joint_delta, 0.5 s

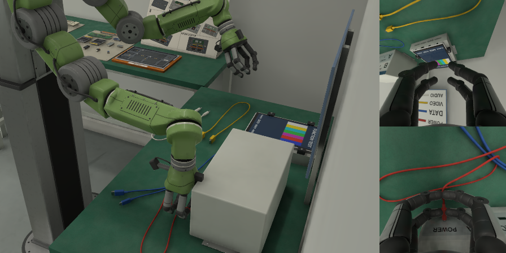R joints 8 16 20 53 35 -109 -62, 557 -264 31, 0 0 -100, 2 100 0, 0, tips 18 -6 131, 18 6 131, -18 12 129, -18 -7 130. L joints 29 -19 46 84 63 -100 -106, 542 304 192, 62 -25 -74, 38 93 0, 20, tips 18 18 147, 18 -18 147, -18 -18 147, -18 18 147. Torso joints 827. Base. Camera 860 -959 769, -33 78 -54, 91 40 3

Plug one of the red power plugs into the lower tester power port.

R499518494487497508499500t500521482i500469471m500472478r500528476 L499502499498499501500500t500500500i500500500m500500500r500500500
